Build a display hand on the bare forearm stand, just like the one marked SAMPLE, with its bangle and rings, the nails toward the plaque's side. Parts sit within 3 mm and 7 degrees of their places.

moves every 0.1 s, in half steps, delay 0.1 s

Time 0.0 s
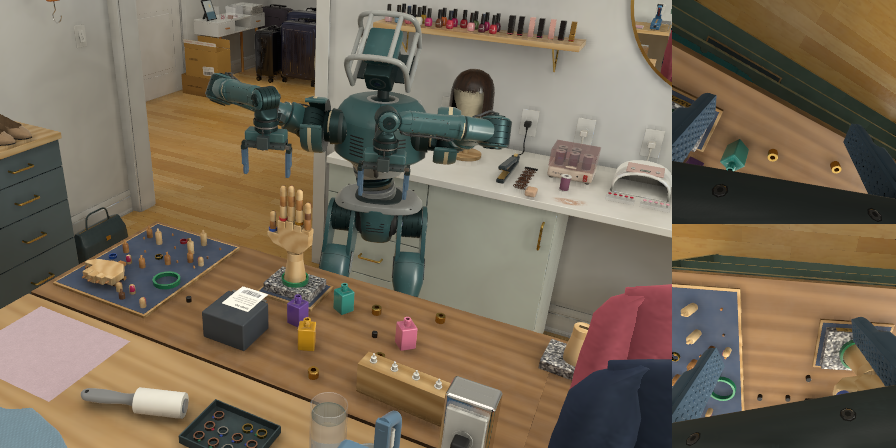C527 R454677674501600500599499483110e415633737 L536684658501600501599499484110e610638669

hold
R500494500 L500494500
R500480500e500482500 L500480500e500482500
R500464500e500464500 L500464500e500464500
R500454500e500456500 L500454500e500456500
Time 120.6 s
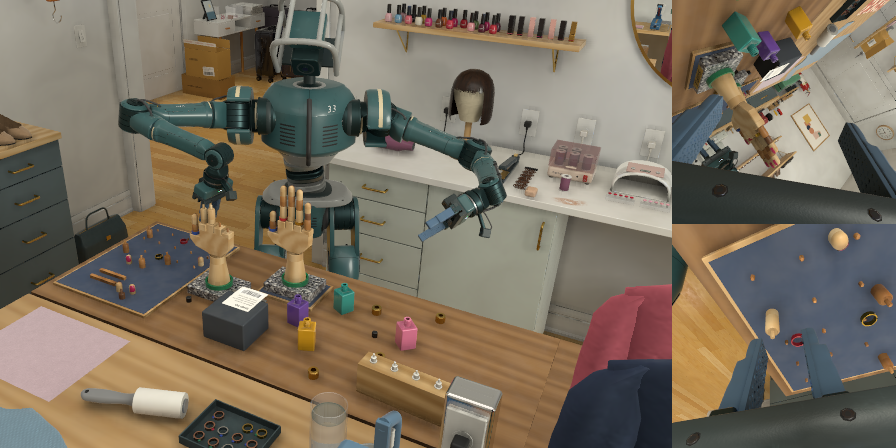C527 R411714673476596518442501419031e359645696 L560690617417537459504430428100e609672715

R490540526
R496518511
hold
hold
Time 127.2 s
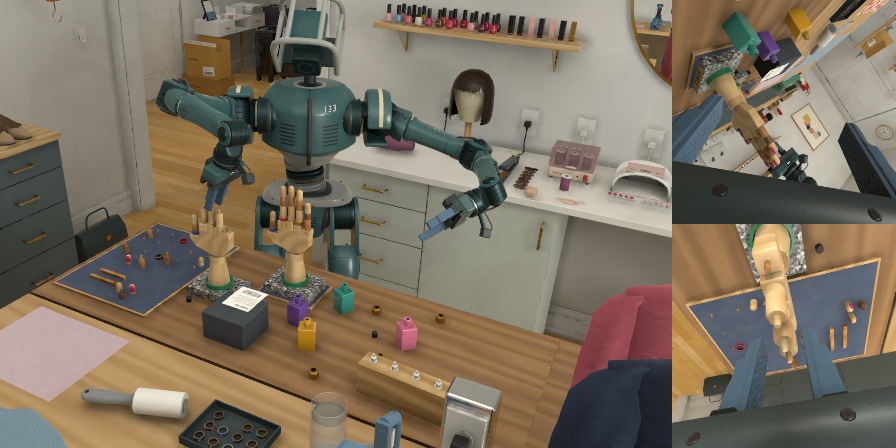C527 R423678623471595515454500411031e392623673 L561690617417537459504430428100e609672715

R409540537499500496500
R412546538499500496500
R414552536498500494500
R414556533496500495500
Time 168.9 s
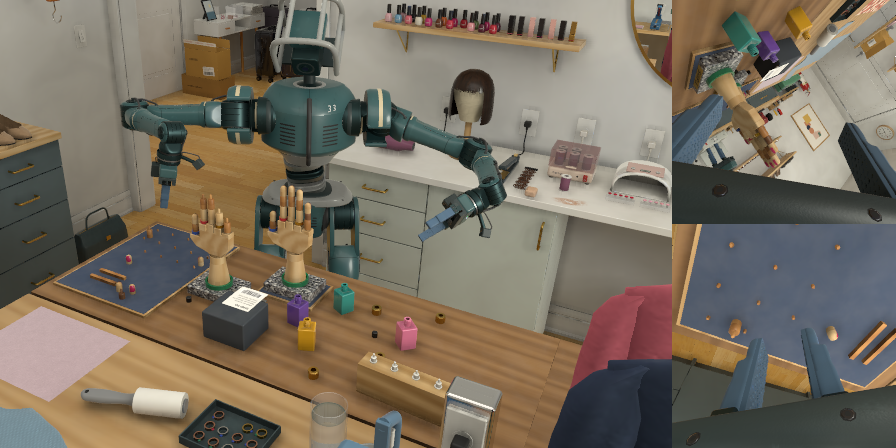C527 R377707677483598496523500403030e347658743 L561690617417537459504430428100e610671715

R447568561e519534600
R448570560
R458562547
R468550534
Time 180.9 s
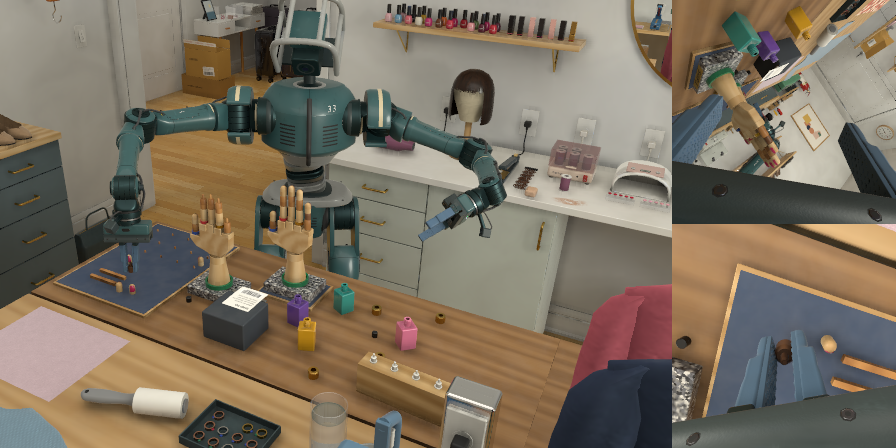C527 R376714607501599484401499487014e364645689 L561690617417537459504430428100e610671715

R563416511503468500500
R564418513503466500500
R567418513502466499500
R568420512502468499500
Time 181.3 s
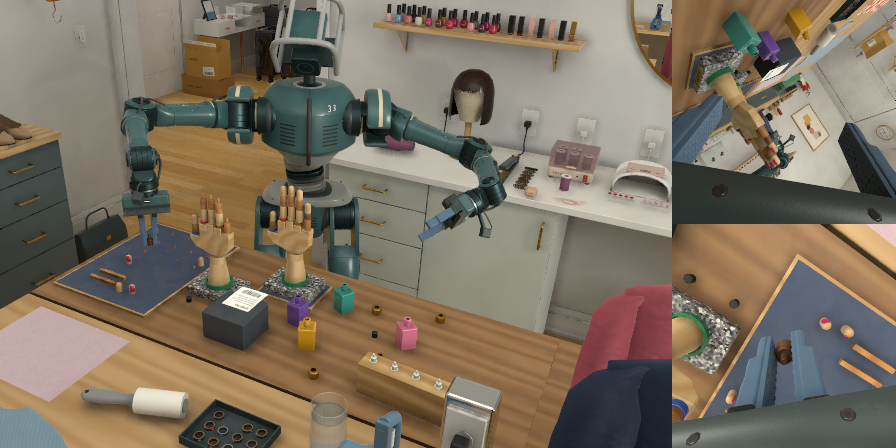C527 R390696609504599486407499463014e366639688 L561690617417537459504430428100e610671715

R570422513502468499500
R573424513502468499500e524464488
R574426515500468500500e527462486
R577428515499468498500e529466485
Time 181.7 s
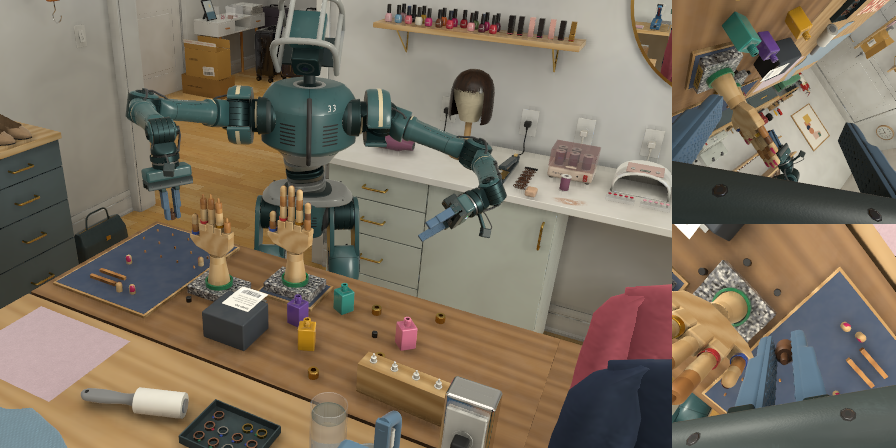C527 R404680611508599488417500444014e369633686 L560690617417537459504430428100e610671715

R581436514500466497500
R587446515500466497500
R589474515499468498500
R584516515499468498500
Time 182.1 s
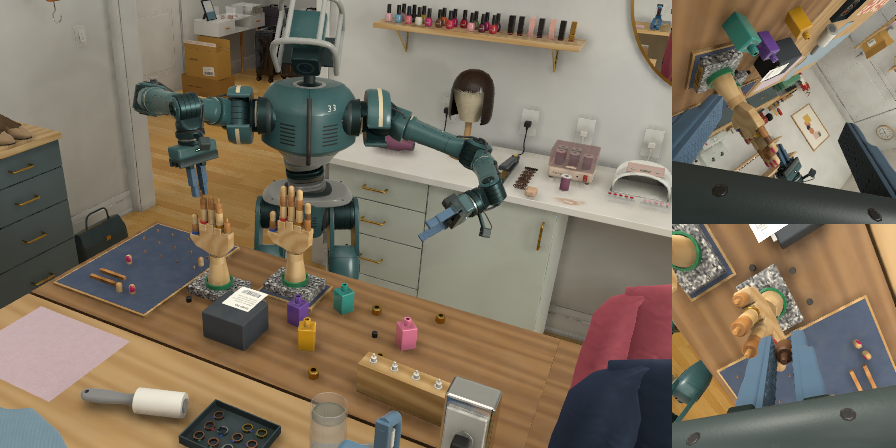C527 R421666614512599490434501425014e376627682 L560690617417537459504430428100e610671715

R560548511499470498500
R531560506497476497500
R510548502497484497500
R501524502
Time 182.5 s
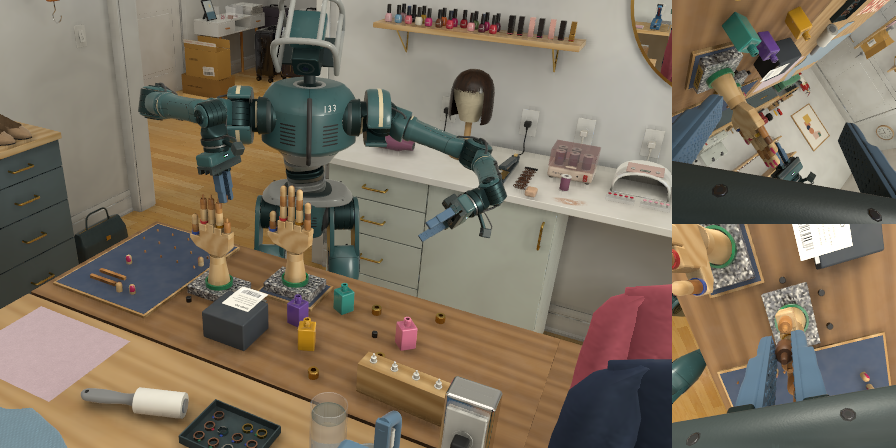C527 R435674616515599492452500412014e379629678 L561690617417537459504430428100e610671715

R500506500
hold
hold
R500510500
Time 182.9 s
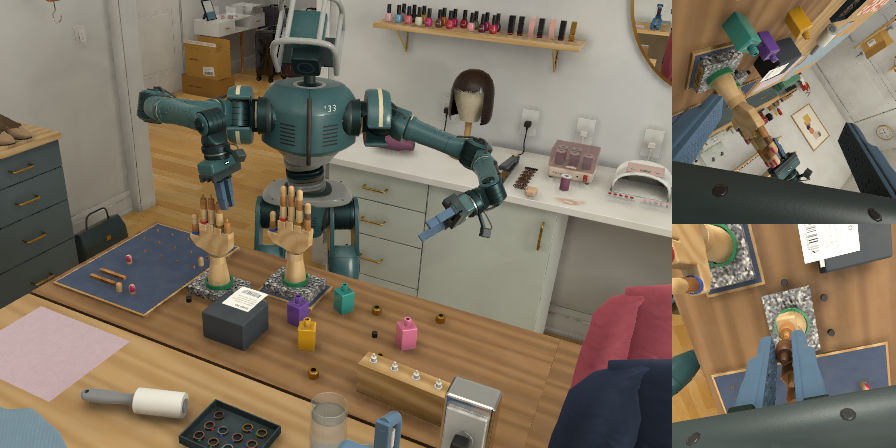C527 R435677617516598492454500411014e379631678 L561690617417537459504430428100e610671715

R502522499
R502526499e499506498
R500526500e498500501
R500522500e497506500
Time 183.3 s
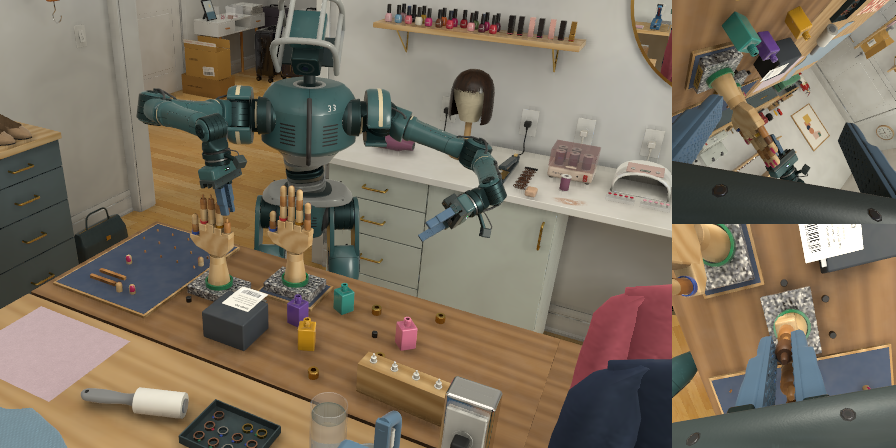C527 R435682616515598492454500411014e378632678 L561690617417537459504430428100e610671715

R500520500e497508500
R500520500
R500516500
hold
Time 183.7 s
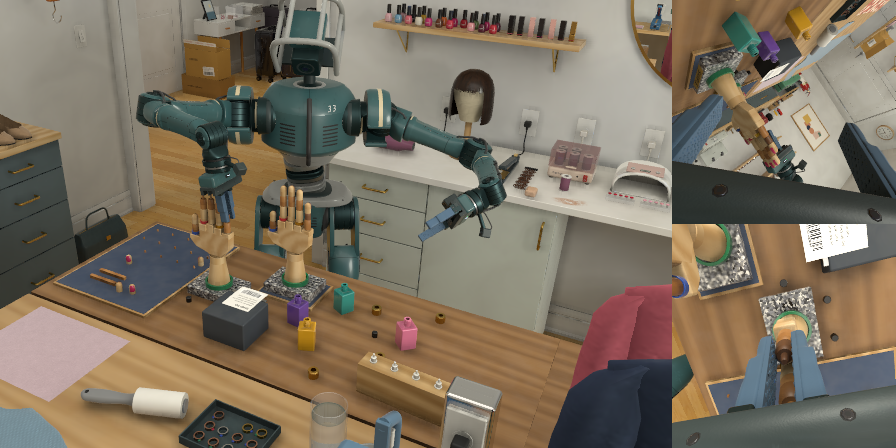C527 R435686616516598491454500411014e378633678 L561690617417537459504430428100e610671715

hold
R500502500
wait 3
R500502500500500500515
hold
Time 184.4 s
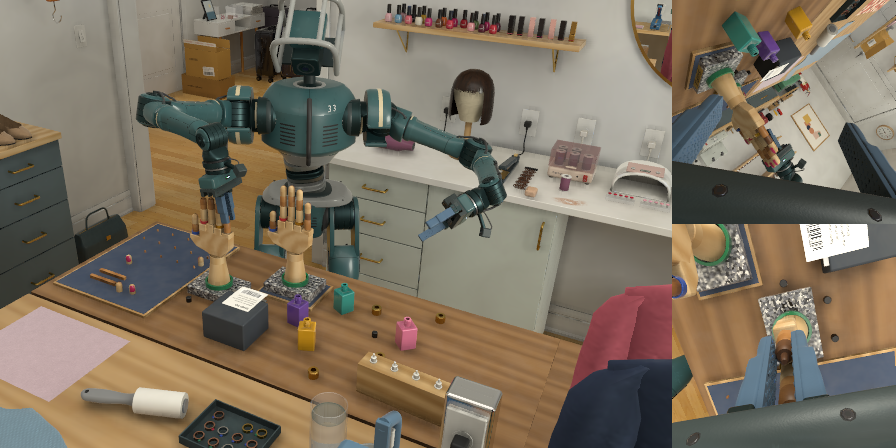C527 R435686616516598491454499411014e378634678 L561690617417537459504430428100e610671715

hold
hold
R500482500
R500454500
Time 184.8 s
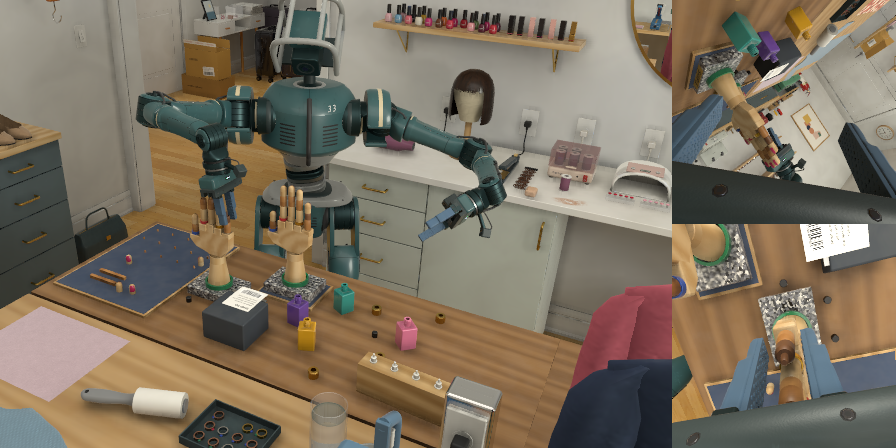C527 R435686617515598492454500411029e378633678 L561690617417537459504430428100e610671715

R487430500501494502500
R463416499501488504500
R435434496499484506500
R408472494501484507500
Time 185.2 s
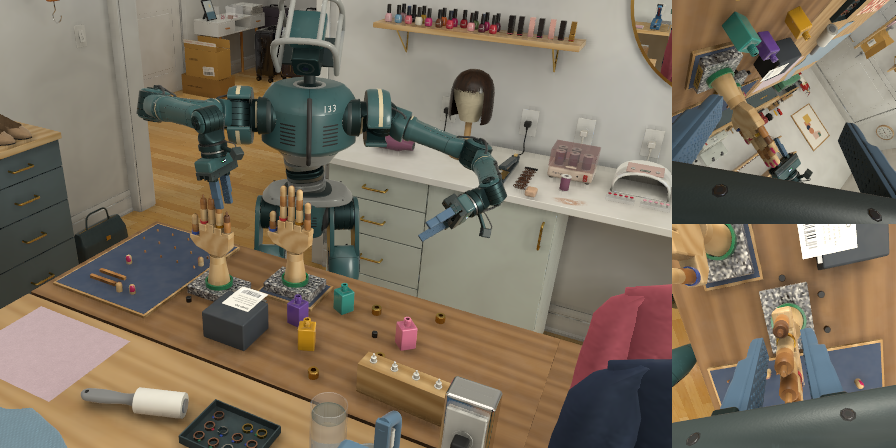C527 R430671616514599492460499408029e377629680 L561690617417537459504430428100e610671715

R393510494501484507500
R393534494501482507500e461518529
R397548496501482507500
R401554495501484504500
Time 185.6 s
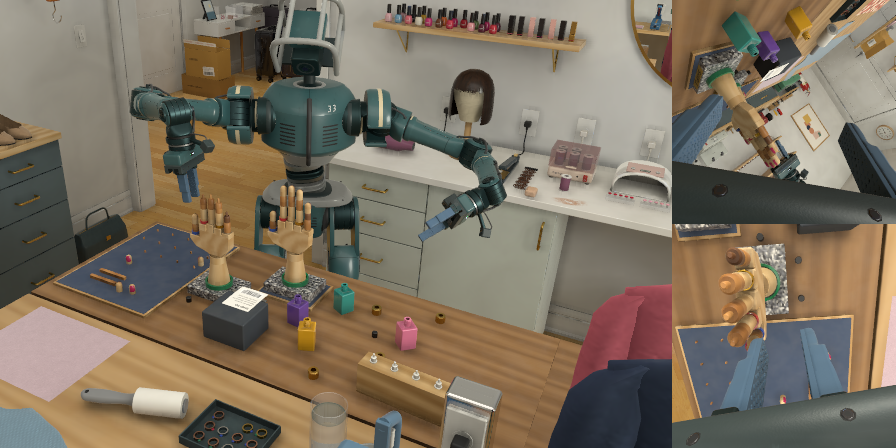C527 R407674616510599495472498404029e369633686 L560690617417537459504430428100e610671715

R405562494501484504500
R408566494501484507500
R412570496501482507500
R417576495502482506500
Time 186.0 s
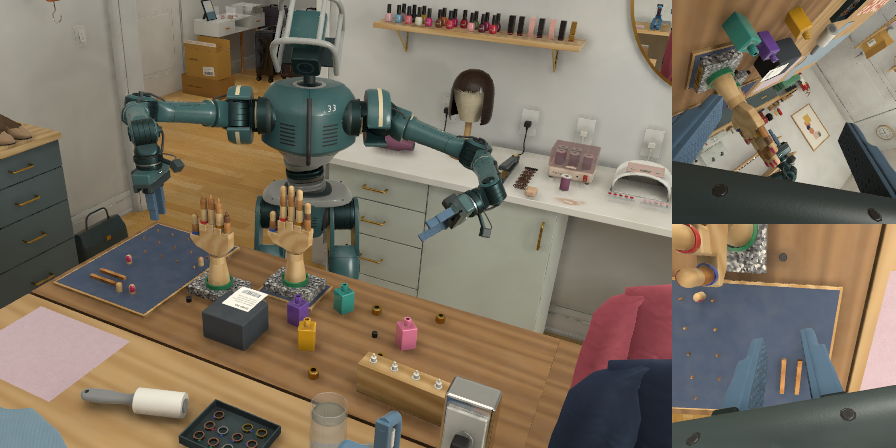C527 R389686615507600496483498402029e365638689 L560690617417537459504430428100e610671715

R419580496501484504500
R425584496499484506500
R433590497501484507500
R441596496502484506500e505530491
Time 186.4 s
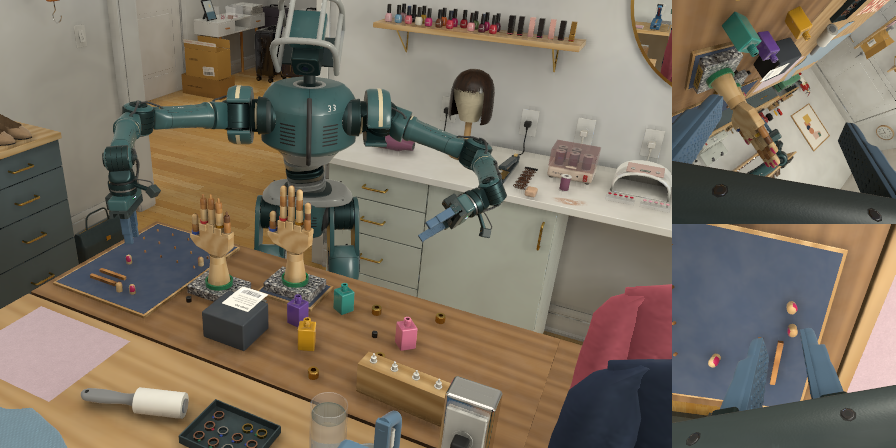C527 R370706615503600498498498400029e363647690 L560690617417537459504430428100e610671715

R456592497501484504500e507528487
R473580499501486504500e508528488
R489554499500490503500e507520492
R496524498
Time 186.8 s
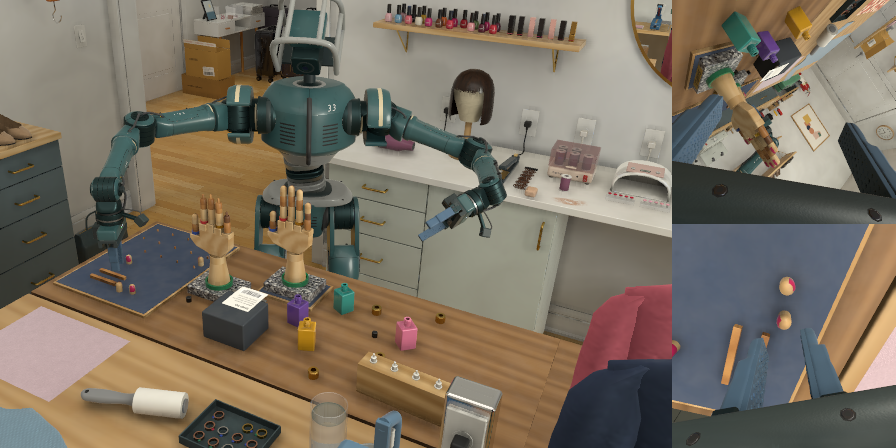C527 R361724615500600500509500400029e365653687 L560690617417538459504430428100e610671715

hold
hold
hold
R500524500
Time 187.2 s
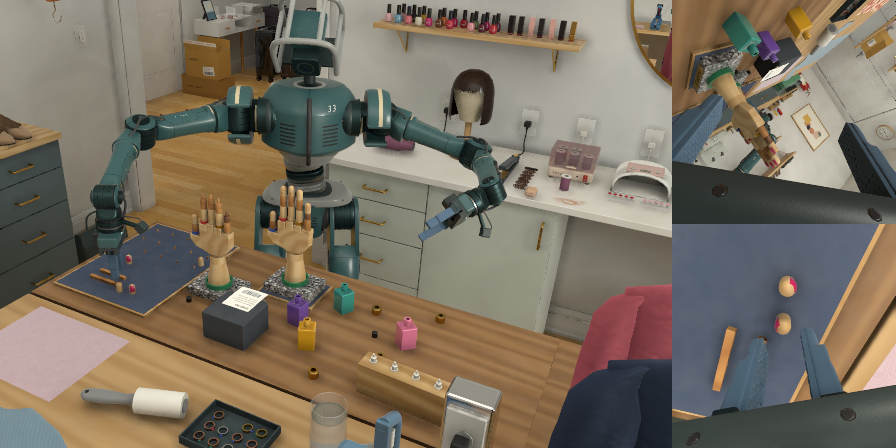C527 R361726615499600500510500400029e365653687 L560690617417537459504430428100e610671715

R500546500
R501550502
R500542500
R500532500
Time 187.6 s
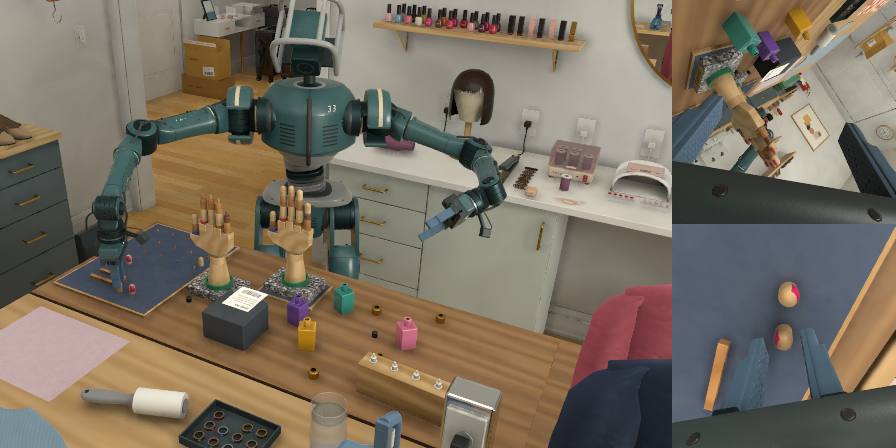C527 R361734615499600500510500400029e366656686 L560690617417538459504430428100e610671715

R500522500
hold
R500502500
hold
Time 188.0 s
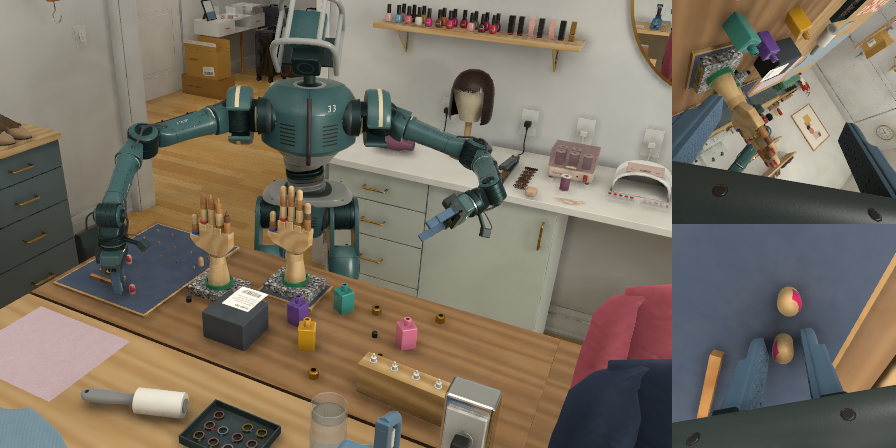C527 R361738615499600500510500400029e367659685 L561690617417537459504430428100e610671715

hold
R500500500500502500471
hold
hold
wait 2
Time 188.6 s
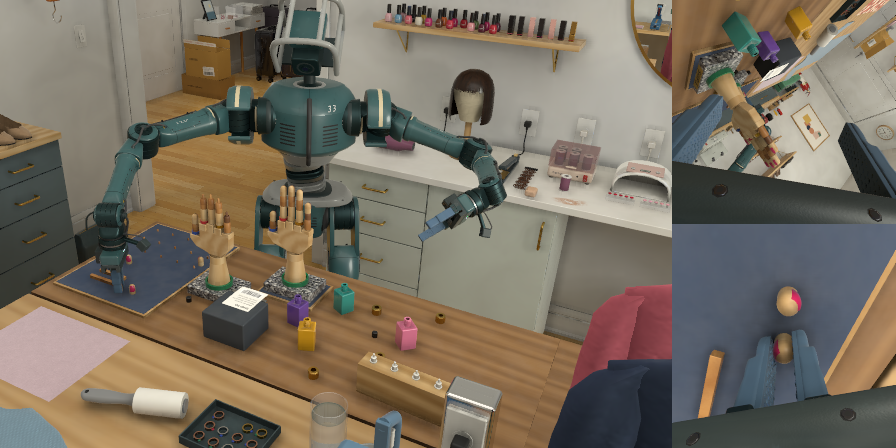C527 R361738615499600500509500400015e367659685 L561690617417537459504430428100e610671715

hold
R501486502
R504464502
R515438503500502500500
